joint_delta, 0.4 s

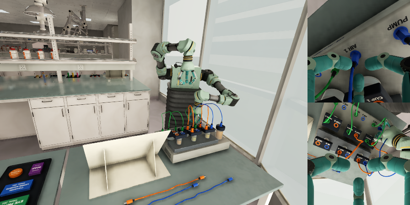R joints 129 14 -115 68 -82 110 80, 537 -75 451, -3 8 -100, -36 93 8, 30, tips 0 -23 132, 20 12 133, -20 11 133. L joints 66 24 -79 114 -152 114 159, 429 40 102, 8 -10 -99, -35 93 -12, 23, tips 0 19 132, 18 -10 132, -17 -10 132. Torso joints 416. Base. Camera 1542 -283 658, -94 -1 -33, -2 100 4

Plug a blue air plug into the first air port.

R500500500500500500500499t500500500i500500500m500500500 L541535547574503602624499t500500500i500500501m499500500 B500500500
